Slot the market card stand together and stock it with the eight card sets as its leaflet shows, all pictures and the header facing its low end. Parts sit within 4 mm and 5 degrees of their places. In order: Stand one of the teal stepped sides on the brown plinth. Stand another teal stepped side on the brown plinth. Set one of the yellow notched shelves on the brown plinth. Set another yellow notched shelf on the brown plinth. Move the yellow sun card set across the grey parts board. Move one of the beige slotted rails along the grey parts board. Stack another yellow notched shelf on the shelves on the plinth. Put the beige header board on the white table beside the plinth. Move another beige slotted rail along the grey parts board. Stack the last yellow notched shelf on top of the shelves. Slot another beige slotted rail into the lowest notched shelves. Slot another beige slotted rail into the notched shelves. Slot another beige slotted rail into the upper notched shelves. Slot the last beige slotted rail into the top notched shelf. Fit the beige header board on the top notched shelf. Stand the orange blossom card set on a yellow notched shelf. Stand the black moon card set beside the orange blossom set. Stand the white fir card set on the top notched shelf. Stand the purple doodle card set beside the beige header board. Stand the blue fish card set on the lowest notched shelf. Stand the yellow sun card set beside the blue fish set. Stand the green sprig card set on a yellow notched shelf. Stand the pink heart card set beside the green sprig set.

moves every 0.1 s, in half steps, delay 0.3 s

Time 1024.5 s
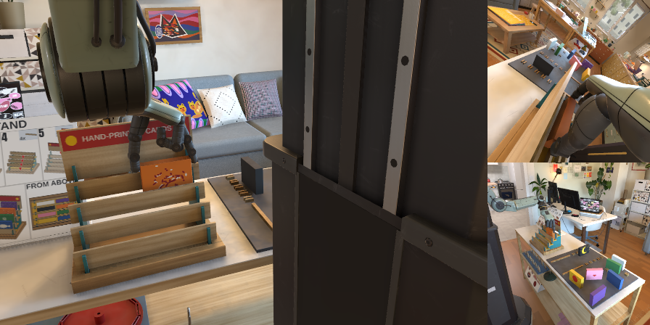C520 R452566440501600499594499535074t520493648i520619650m508555576r487552567e460507348

hold
hold
hold
Ri501496501
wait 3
Rt500502501
Rt500497501i499507498m500498514r500496512
Rt500496500i499509497m500496511
Rt500494499i499509497m500498510r500497509
Rt500497499i500503499m500501504r500500503
Rt500499500i500499501
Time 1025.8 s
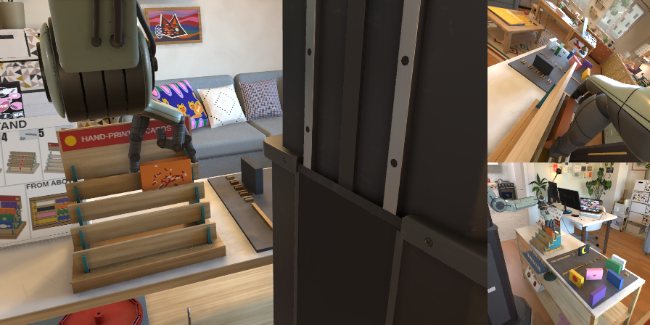C520 R452566440501600499594499535079t520489648i520623649m508552586r487548577e460507348

Rm500501501
hold
hold
hold
hold
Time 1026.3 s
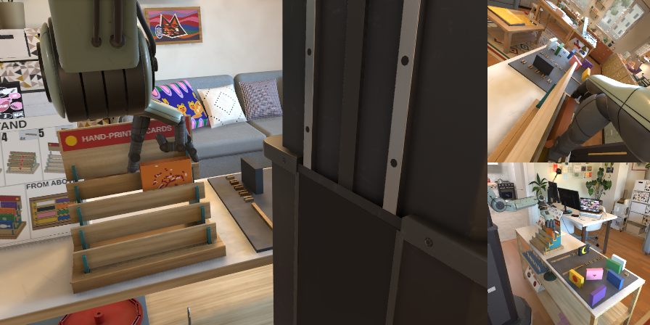C520 R452566440501600499594499535081t520487647i520623649m508553590r487548580e460507348

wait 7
R498500499
R496500499
hold
hold
hold
hold
Ri500503499
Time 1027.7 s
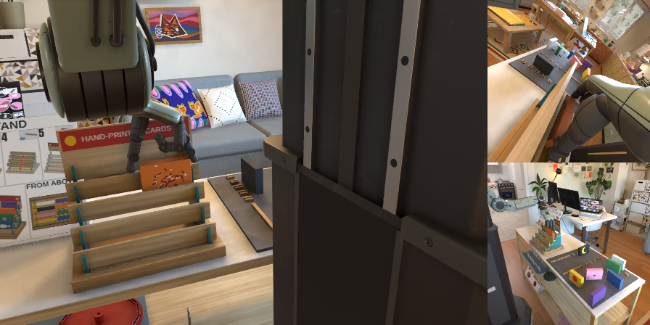C520 R452566440501600499594499535081t520487647i520623649m508552590r487548580e460507348

hold
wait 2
R497500497i500499500
R493500496
R492500498
R492500498i500503499
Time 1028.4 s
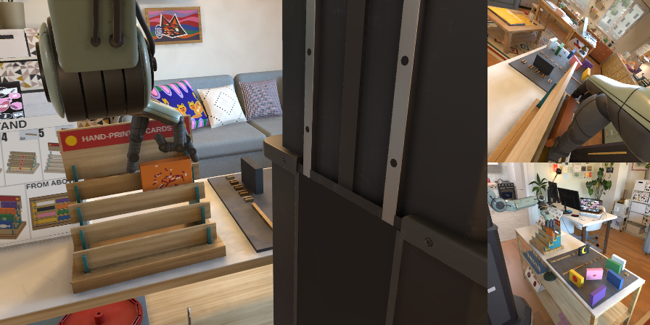C520 R452566440501600499594499535082t520487647i519625648m508552590r487548580e460507348

Ri500505498
Ri500506498
Ri500504499
hold
hold
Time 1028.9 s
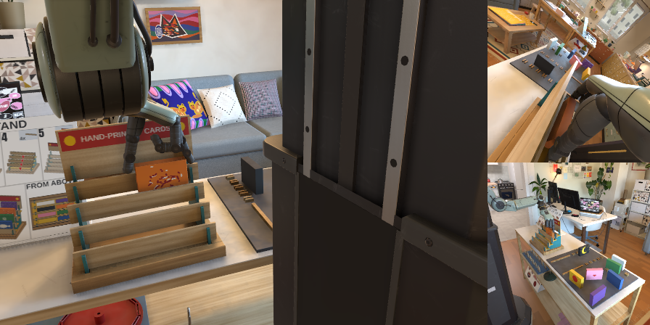C520 R450567440501600499594499535081t520487647i520622649m508552590r487548580e459507347

hold
hold
R504492501
R508484502
R508472502
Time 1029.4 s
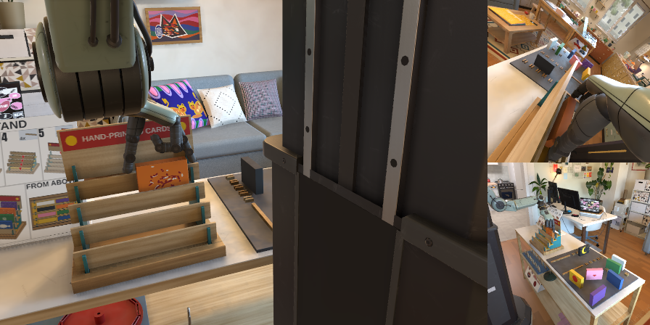C520 R450567440501600499594499535083t520487647i520626648m508552590r487548580e459507347

R504462499
R500462500
R498470499
R498482499
hold
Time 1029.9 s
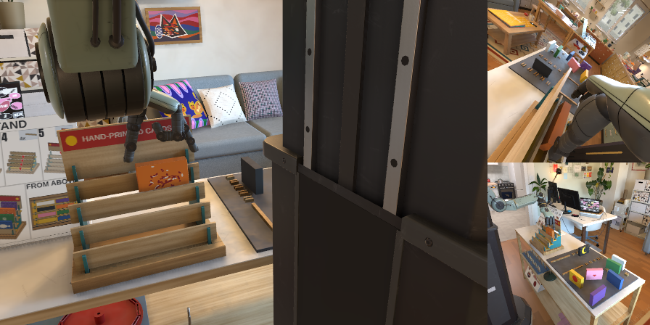C520 R451559440501600499594499535083t520487647i520626648m508552590r487548580e460507348

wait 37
R502502501
R502516501
R500530500
R500536500
R500534500
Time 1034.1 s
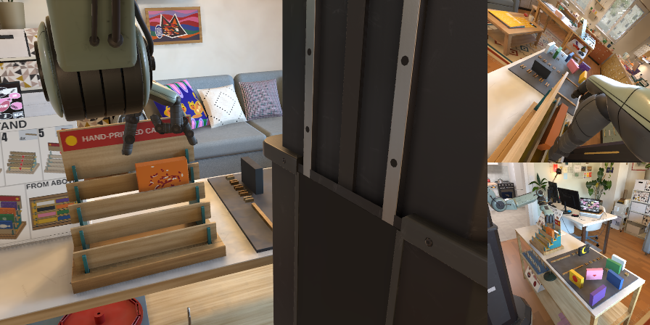C520 R451557440501600499594499535083t520487647i520626648m508552590r487548580e460507348

R502528501
R502520499
R504508501
R506502502
R506500502
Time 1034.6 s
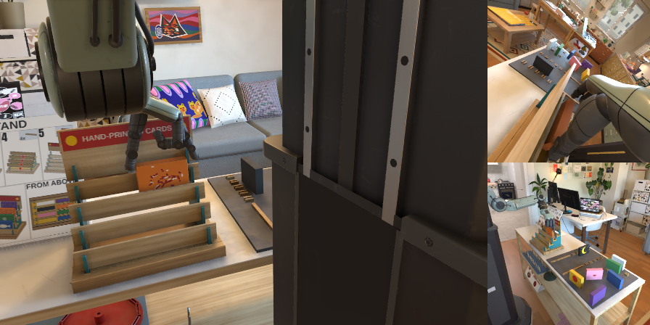C520 R452566440501600499594499535083t520487647i520626648m508552590r487548580e460507348

R506500502
hold
hold
hold
hold
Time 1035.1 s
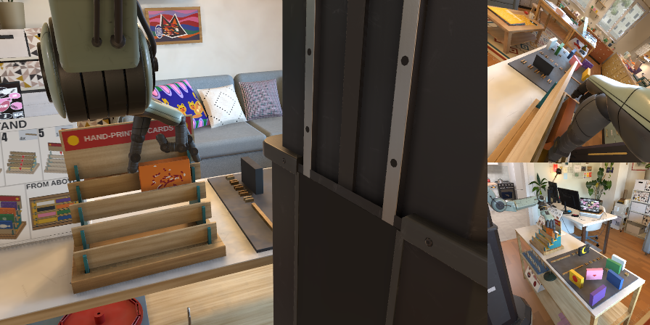C520 R453567441501600499594499535083t520486647i520626648m508552590r487548580e460507348

R496492499t499501500
R493482496
R494470498
R498462499t500499500
R500464500
R502472499
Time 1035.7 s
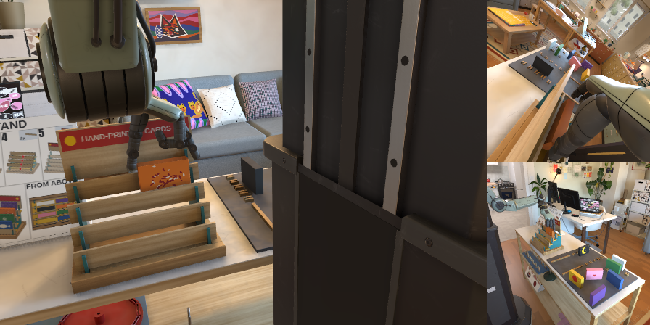C520 R452563440501600499594499535082t519488647i520626648m508552590r487548580e460507347

R502484501
R500496500
hold
hold
hold
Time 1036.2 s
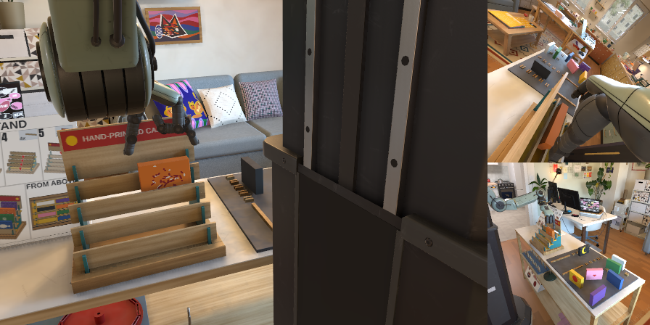C520 R452557440501600499594499535083t519487647i520626648m508552590r487548580e460507348

R500478500
R500454500
R500436500
R501428498
R500438500
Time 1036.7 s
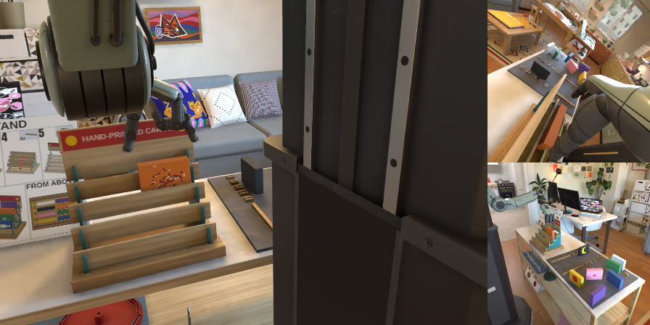C520 R452552440501600499594499535083t519487647i520626648m508552590r487548580e460507348

R500458500
R500480500
hold
hold
hold
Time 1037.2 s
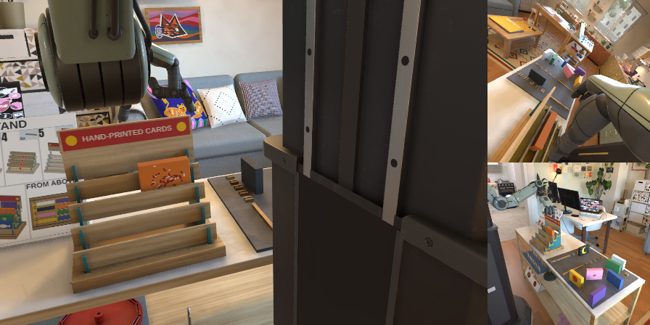C520 R452538440501600499594499535083t519487647i520626648m508552590r487548580e459505351

B495500500
B487500500
B479500500
B470500500
B462500500
B456500500
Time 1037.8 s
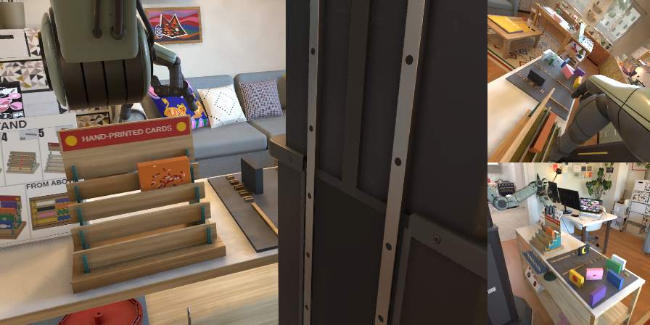C520 R455538442501600499594499535083t519487647i520626648m508552590r487548580e463505353

B451500500
B446500501
B443500501
B441500500
B440500500
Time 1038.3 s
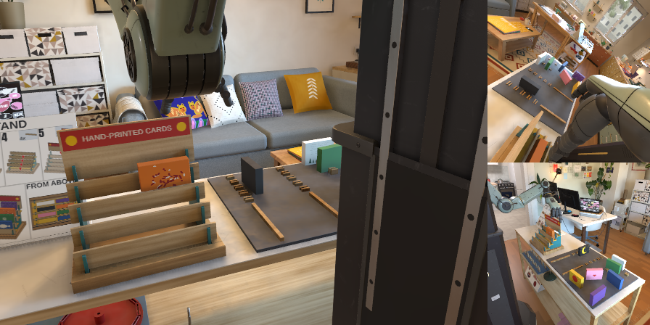C520 R477538452501600499594499535083t519487647i520626648m508552590r487548580e486505364

B441500500
B444500500
B448500500
B453500500
B459500500
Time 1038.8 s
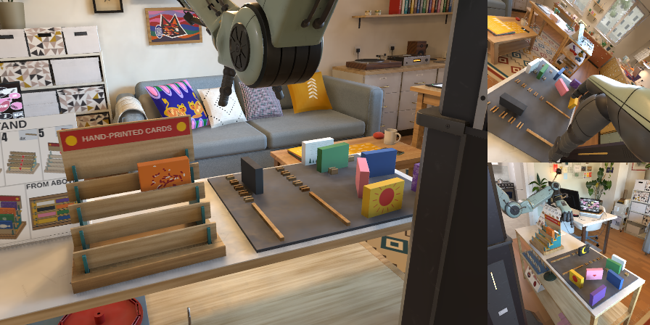C520 R506538467501600499594500535083t519487647i520626648m508552590r487548580e516505379

B466500500
B474500500
B482500500
B491500500
hold
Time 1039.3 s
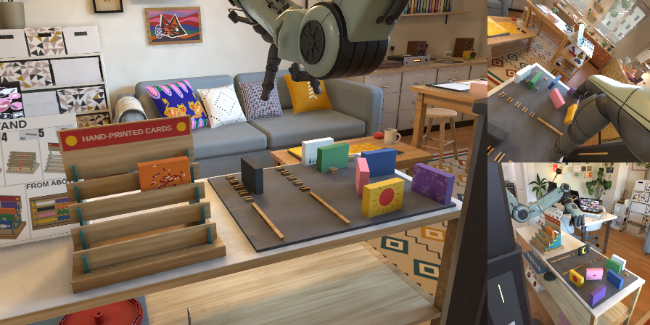C520 R528538477501600499594500535083t519487647i520626648m508552590r487548580e535505388

hold
hold
R502506501
R504514501e500514500
R502524501e500528500
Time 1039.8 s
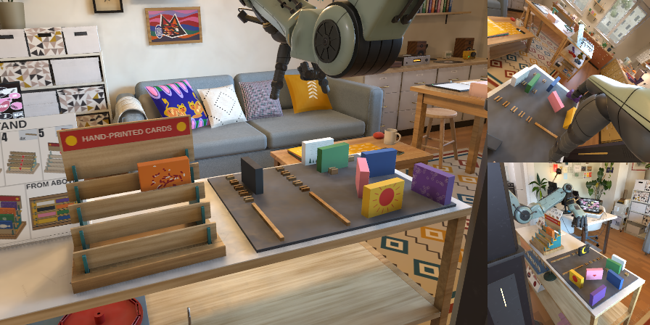C520 R530538478501600499594499535083t519487647i520626648m508552590r487548580e537505389

R498532499e499536502
R498540499e500540500
R500548500e501542498
R502548501e501542498
R501546498e501542498
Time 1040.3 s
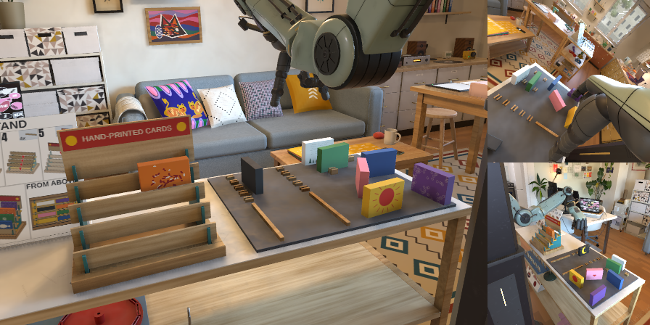C520 R530544479501600499594499535083t519487647i520626648m508552590r487548580e537513389

R501542498e501540498
R498536499e500538500
R500536500e499538502
R500540500e500540500
R500540500e500540500
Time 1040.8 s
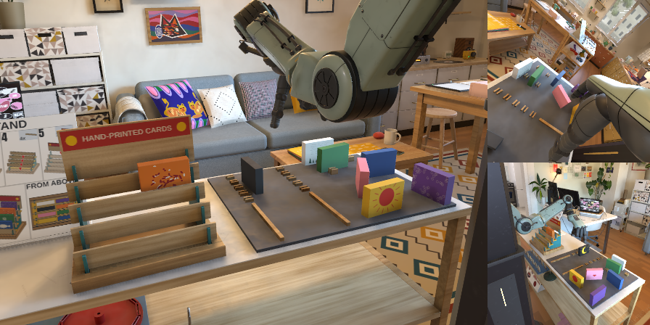C520 R530557478501600499594499535083t519487647i520626648m508552590r487548580e537524389

R500540500e500540500
R500536500e500540500
R500538500e500540500
R500538500e500540500
R500540500e500540500
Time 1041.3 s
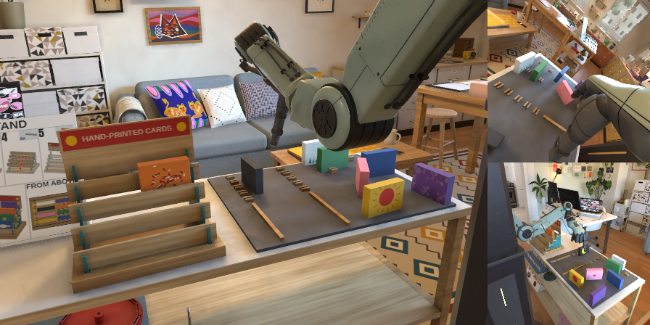C520 R530569479501600499594499535083t519487647i520626648m508552590r487548580e537535389

R500540500e500540500
R500540500e500540500
R500538500e500540500
R500540500e500540500
R500540500e500540500
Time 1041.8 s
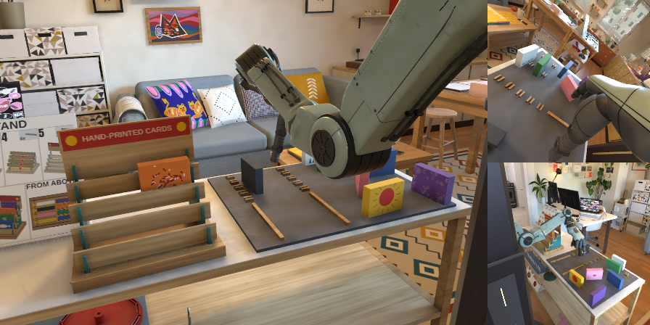C520 R530580479501600499594499535083t519487647i520626648m508552590r487548580e537547389

R501540498e500540500
R501536498e500540500
R500536500e500540500
R500532500e499538502
R500526500e499534502
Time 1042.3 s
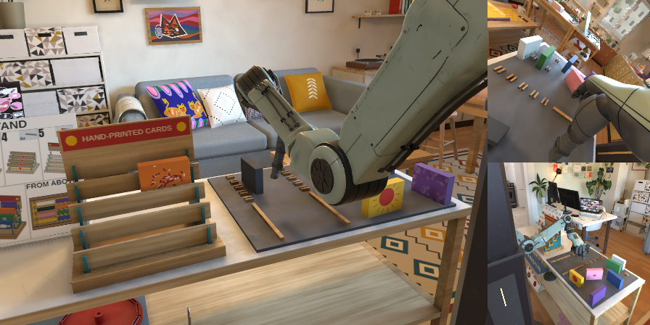C520 R530591479501600499594499535083t519487647i520626648m508552590r487548580e537558389

R500516500e499522502
hold
hold
hold
hold
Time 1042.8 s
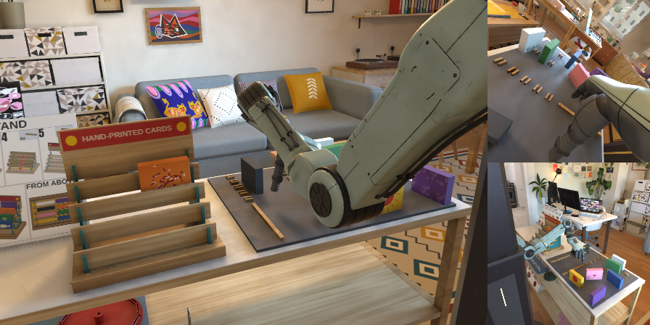C520 R530598479501600499594499535083t519487647i520626648m508552590r487548580e537565389

R492496506501484502500t501502501i500493502
R484488512503468503500t501505502i500490502
R481484515503458503500t500508501i500488501
R480484517505452504500t500510501i500489500
R481484515507450504500t500510500i500490500
